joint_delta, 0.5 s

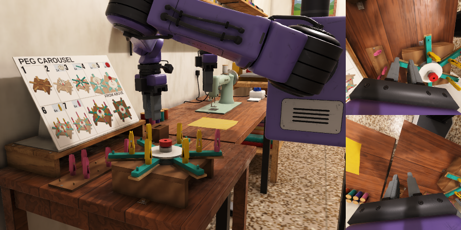R joints 136 72 59 129 -34 -113 64, 380 -261 216, 0 0 -100, -45 89 0, 24. L joints 111 20 72 95 84 93 -73, 468 10 161, -3 -4 -100, -91 42 1, 24. Torso joints 675. Base. Camera 69 793 346, 38 -90 -21, -92 -39 -1

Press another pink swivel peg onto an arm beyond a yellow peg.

L407365461224482482561500 B500500500
